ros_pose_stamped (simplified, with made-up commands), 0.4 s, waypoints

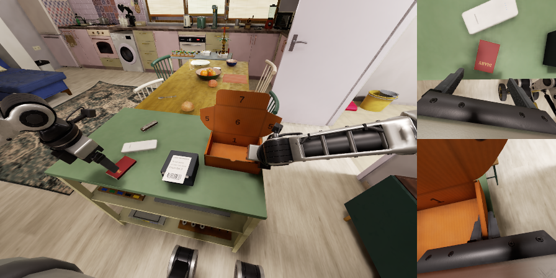R 499 -107 20, 60 0 -80, 0 -100 0, 8. L 321 397 84, 17 -4 -98, -23 -97 0, 97. Base. Camera 121 16 437, 72 14 -68, 19 -98 0
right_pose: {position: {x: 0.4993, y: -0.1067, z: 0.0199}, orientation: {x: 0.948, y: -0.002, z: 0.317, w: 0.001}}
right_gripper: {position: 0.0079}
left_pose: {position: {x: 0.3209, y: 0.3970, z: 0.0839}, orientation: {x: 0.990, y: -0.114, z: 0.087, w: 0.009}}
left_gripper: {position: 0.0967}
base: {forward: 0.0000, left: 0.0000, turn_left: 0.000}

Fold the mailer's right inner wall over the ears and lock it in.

right_pose: {position: {x: 0.4988, y: -0.1067, z: 0.0244}, orientation: {x: 0.948, y: -0.002, z: 0.318, w: 0.001}}
right_gripper: {position: 0.0512}
left_pose: {position: {x: 0.3430, y: 0.3951, z: 0.0570}, orientation: {x: 0.990, y: -0.114, z: 0.088, w: 0.009}}
base: {forward: 0.0001, left: -0.0001, turn_left: 0.000}
